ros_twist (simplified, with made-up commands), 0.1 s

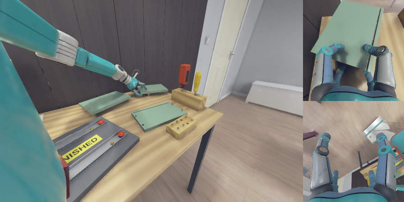R 306 -456 529, 0 0 -100, 0 100 0, 126, tips 0 -73 123, 72 0 123, 0 72 123, -72 0 123. L 582 624 36, 73 -13 -67, 34 -78 52, 60, tips 0 37 123, 36 0 123, 0 -37 123, -37 0 123. Base. Head 46 26. Camera 141 66 290, 63 65 -43, 72 -70 0

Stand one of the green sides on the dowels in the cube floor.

right_twist: {linear: {x: 0.000, y: 0.000, z: 0.000}, angular: {x: 0.00, y: 0.00, z: 0.00}}
right_gripper: {position: 0.126}
right_thumb: {thumb_x: 0.000, thumb_y: 0.000, thumb_z: 0.000}
right_index: {index_x: 0.000, index_y: 0.000, index_z: 0.000}
right_middle: {middle_x: 0.000, middle_y: 0.000, middle_z: 0.000}
right_ring: {ring_x: 0.000, ring_y: 0.000, ring_z: 0.000}
left_twist: {linear: {x: 0.000, y: 0.001, z: -0.003}, angular: {x: -0.03, y: -0.03, z: 0.00}}
left_gripper: {position: 0.058}
left_thumb: {thumb_x: 0.000, thumb_y: -0.024, thumb_z: -0.002}
left_index: {index_x: -0.023, index_y: 0.000, index_z: 0.001}
left_middle: {middle_x: 0.000, middle_y: 0.021, middle_z: 0.000}
left_ring: {ring_x: 0.000, ring_y: 0.000, ring_z: 0.000}
cmd_vel: {linear: {x: 0.000, y: 0.000}, angular: {z: 0.00}}
head: {pan: 0.00, tilt: 0.00}
